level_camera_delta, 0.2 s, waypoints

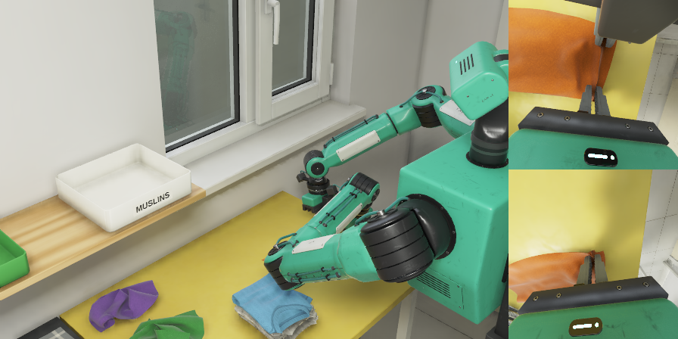R 211 1112 1609, 14 98 -16, 74 0 67, 7. L 271 1112 1537, -15 98 16, 75 1 66, 7. Base. Camera 1907, 0 49 87, 100 0 0

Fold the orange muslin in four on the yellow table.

R500502500500500500497 L500502500500499500497 B500500500
